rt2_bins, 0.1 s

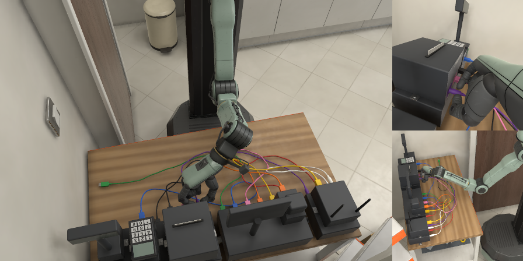R 780 -155 113, 47 -8 -88, 11 -98 15, 6, tips 21 38 129, 24 74 132, 8 54 76, -14 51 68. Base. Camera 1149 -178 1108, -55 4 -84, 9 100 -2

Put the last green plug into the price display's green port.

0 123 125 135 128 128 128 237 129 125 128 128 130 127 128 127 130 128 127 130 128 128 128
